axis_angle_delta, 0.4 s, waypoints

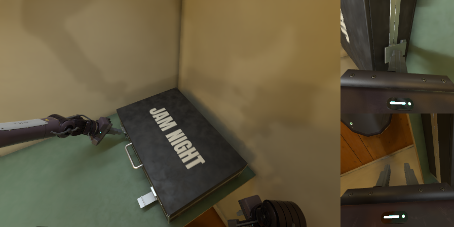R 271 -199 142, 13 5 -99, 91 40 14, 31. L 567 352 86, 46 -54 -71, -45 54 -71, 0. Base. Head 10 48. Camera 131 16 767, 66 11 -74, 17 -99 0

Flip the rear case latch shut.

right position: 0.0 0.0 0.0
left position: 0.4 -0.5 0.1; rotation: -0.14 -0.94 -0.31 0.2; gripper: 0.3
base: 0.0 0.0 0.0
